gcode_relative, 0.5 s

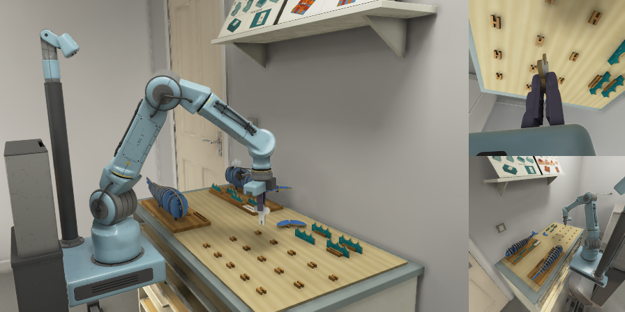R 457 -246 980, 0 0 -100, 88 48 0, 4. Base. Camera -175 -1197 1362, 48 85 -19, 87 -50 -2

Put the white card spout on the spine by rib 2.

G91 G1 X-32.8 Y108.9 Z22.6 A-0.1 B0.1 C14.4 S0.0
